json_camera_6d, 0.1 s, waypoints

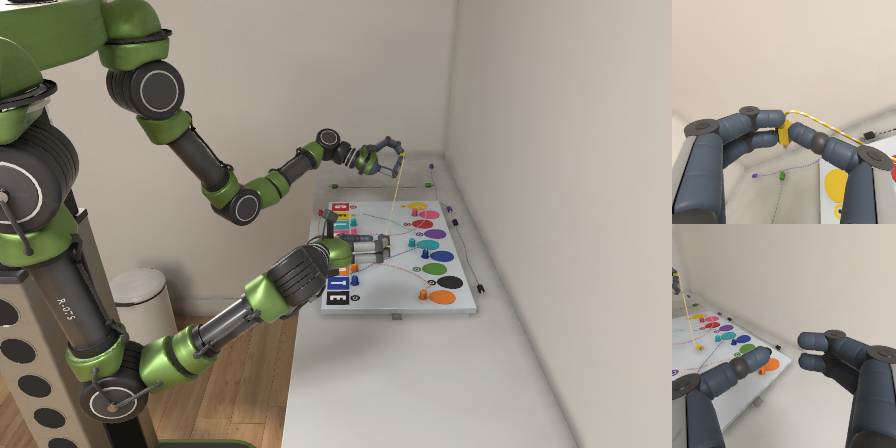R 85 33 963, 84 -18 51, 54 17 -82, 25, tips 0 -22 129, 12 21 130, -12 21 131. L 205 -210 1462, 97 -19 15, 22 95 -24, 5, tips 0 12 128, 12 -8 130, -12 -12 130. Base. Camera 1629, -3 -87 -50
{"right": {"position": [0.085, 0.033, 0.963], "rotation": [-0.065, -0.968, -0.244, 0.540, 0.172, -0.824], "gripper": 0.025, "thumb": [0.000, -0.022, 0.129], "index": [0.012, 0.021, 0.130], "middle": [-0.012, 0.021, 0.131]}, "left": {"position": [0.205, -0.210, 1.462], "rotation": [0.096, -0.261, -0.961, 0.216, 0.947, -0.236], "gripper": 0.005, "thumb": [0.000, 0.012, 0.128], "index": [0.012, -0.008, 0.130], "middle": [-0.012, -0.012, 0.130]}, "base": [0.000, 0.000, 0.000]}

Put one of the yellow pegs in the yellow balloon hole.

{"right": {"position": [0.085, 0.033, 0.963], "rotation": [-0.065, -0.967, -0.245, 0.539, 0.172, -0.824], "gripper": 0.025, "thumb": [0.000, -0.022, 0.129], "index": [0.012, 0.021, 0.130], "middle": [-0.012, 0.020, 0.131]}, "left": {"position": [0.220, -0.185, 1.515], "rotation": [0.199, -0.511, -0.836, 0.280, 0.847, -0.451], "gripper": 0.002, "thumb": [0.000, 0.011, 0.127], "index": [0.012, -0.006, 0.129], "middle": [-0.012, -0.009, 0.129]}, "base": [0.000, 0.000, 0.000]}
